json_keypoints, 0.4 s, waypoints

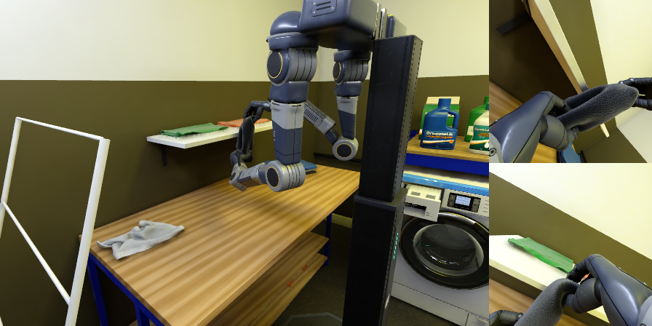R 504 -113 1207, 54 21 -81, 83 -3 55, 15, tips 15 30 125, 21 60 126, 4 61 126, -13 55 122, -28 56 109. L 486 -82 1069, 5 -98 20, -99 -7 -9, 10, tips 15 -35 123, 21 -60 125, 4 -61 125, -13 -57 122, -28 -57 110. Base. Camera -287 820 1354, 63 -72 -28, -76 -65 -3
{"right": {"points": [438.3, -138.2, 1304.5, 488.8, -112.3, 1197.3, 518.3, -113.3, 1216.8], "thumb": [15.2, 30.4, 124.6], "index": [21.1, 60.1, 126.0], "middle": [3.5, 61.3, 125.6], "ring": [-12.7, 54.8, 121.8], "little": [-27.9, 56.0, 109.3]}, "left": {"points": [479.6, 35.1, 1045.3, 470.6, -83.4, 1067.5, 500.6, -81.4, 1070.2], "thumb": [15.3, -35.2, 123.0], "index": [21.0, -60.2, 125.0], "middle": [3.7, -60.6, 125.0], "ring": [-12.6, -56.9, 122.2], "little": [-27.6, -57.5, 109.6]}, "base": [0.0, 0.0, 0.000]}

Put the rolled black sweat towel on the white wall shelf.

{"right": {"points": [438.2, -138.0, 1304.7, 495.1, -112.3, 1201.7, 511.8, -112.8, 1212.7], "thumb": [15.3, 34.4, 123.7], "index": [20.8, 56.4, 124.0], "middle": [3.6, 60.3, 125.3], "ring": [-12.6, 54.7, 121.6], "little": [-27.7, 56.8, 109.4]}, "left": {"points": [478.9, 33.3, 1045.3, 475.0, -84.9, 1067.7, 494.9, -83.6, 1069.5], "thumb": [15.5, -35.5, 123.4], "index": [21.0, -55.2, 124.0], "middle": [3.7, -58.1, 125.1], "ring": [-12.5, -54.6, 121.9], "little": [-27.6, -56.1, 109.6]}, "base": [-0.6, -0.7, 0.000]}
